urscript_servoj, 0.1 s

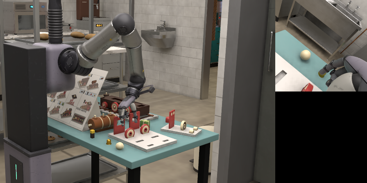R joints 164 44 -25 136 -69 -69 -148, 190 -360 82, 1 -26 -97, -100 -2 0, 41, tips 12 3 104, 13 76 105, 5 37 62, -8 34 55. Torso joints 829. Base. Camera -942 -1682 615, 65 73 -22, 75 -66 2
servoj([2.8680, 0.7701, -0.4446, 2.3747, -1.2005, -1.2003, -2.5826])
rq_move(126)
set_thumb([0.012, 0.003, 0.104])
set_index([0.013, 0.076, 0.105])
set_middle([0.005, 0.037, 0.062])
set_ring([-0.008, 0.034, 0.055])
set_torso([0.829])
set_base([0.000, 0.000, 0.0000])

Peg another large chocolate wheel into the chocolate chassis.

servoj([2.7877, 0.7822, -0.4137, 2.3516, -1.2119, -1.1621, -2.5551])
set_thumb([0.013, 0.003, 0.104])
set_middle([0.005, 0.036, 0.062])
set_base([0.000, 0.000, -0.0001])
